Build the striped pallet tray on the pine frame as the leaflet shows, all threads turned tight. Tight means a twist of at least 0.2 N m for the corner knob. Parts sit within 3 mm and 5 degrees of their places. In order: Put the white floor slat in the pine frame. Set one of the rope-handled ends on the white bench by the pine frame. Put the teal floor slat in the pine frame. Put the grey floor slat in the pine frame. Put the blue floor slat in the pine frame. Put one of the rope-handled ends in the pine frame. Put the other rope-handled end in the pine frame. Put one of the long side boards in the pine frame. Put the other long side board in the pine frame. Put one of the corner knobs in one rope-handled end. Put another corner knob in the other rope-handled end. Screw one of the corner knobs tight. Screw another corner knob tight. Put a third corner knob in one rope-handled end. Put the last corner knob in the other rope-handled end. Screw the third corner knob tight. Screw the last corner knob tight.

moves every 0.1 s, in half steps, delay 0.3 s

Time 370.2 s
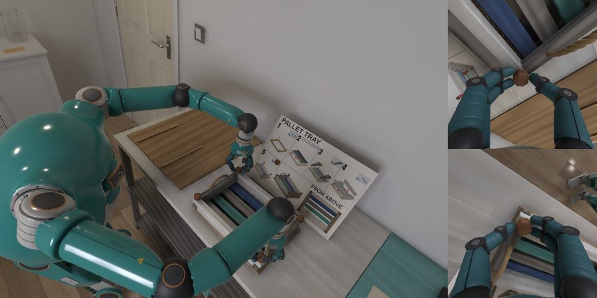C540 R550693351500600500404500527024t500479645i512520647m488520647e490640308 L536693445500600500400500498022t500519646i512481647m488479647e473637486

Rt500514494i500489496m500487495 L500500500t500480490i500515494m500516494
Rt500519491i500486494m500482494 Lt500478490i500515493m500517494
Rt500518492i500486494m500483494 Lt500481492i500514495m500515495
R500500500500502500500i500486494
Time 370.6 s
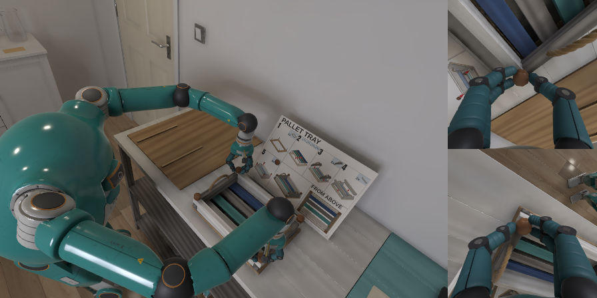C540 R550693351500600500404500528020t500482646i512518647m488519647e490640308 L536693445500600500400500499018t500517646i512483647m488480647e473637486

R500498500500508500500 Li500514495
R500498500500514500500i500486495 L500498500500498500500
R500498500500518500500
R500500500500520500500t500519492m500483494
R500498500500520500500t500521490i500483493m500481493
